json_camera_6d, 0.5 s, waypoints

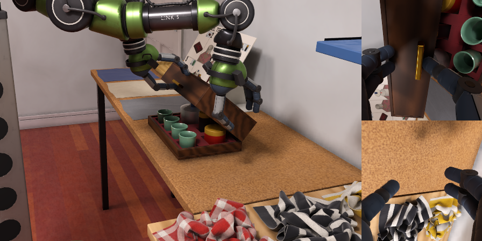R 141 -13 953, 34 75 56, 74 -59 34, 58, tips 0 -38 145, 12 37 146, -12 37 147. L -18 -107 1156, 72 50 48, -60 80 7, 35, tips 0 9 146, 12 -43 149, -12 -43 149. Base. Camera 1263, 3 -94 -35
{"right": {"position": [0.141, -0.013, 0.953], "rotation": [-0.584, -0.298, 0.755, 0.736, -0.588, 0.337], "gripper": 0.058, "thumb": [0.000, -0.038, 0.145], "index": [0.012, 0.037, 0.146], "middle": [-0.012, 0.037, 0.147]}, "left": {"position": [-0.018, -0.107, 1.156], "rotation": [0.351, 0.338, -0.873, -0.599, 0.798, 0.068], "gripper": 0.035, "thumb": [0.000, 0.009, 0.146], "index": [0.012, -0.043, 0.149], "middle": [-0.012, -0.043, 0.149]}, "base": [0.000, 0.000, 0.000]}

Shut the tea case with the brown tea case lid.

{"right": {"position": [0.141, -0.012, 0.953], "rotation": [-0.584, -0.298, 0.755, 0.736, -0.588, 0.337], "gripper": 0.058, "thumb": [0.000, -0.038, 0.145], "index": [0.012, 0.037, 0.146], "middle": [-0.012, 0.037, 0.147]}, "left": {"position": [-0.018, -0.107, 1.156], "rotation": [0.351, 0.338, -0.873, -0.599, 0.798, 0.068], "gripper": 0.051, "thumb": [0.000, 0.010, 0.144], "index": [0.012, -0.059, 0.147], "middle": [-0.012, -0.059, 0.147]}, "base": [0.000, 0.000, 0.000]}
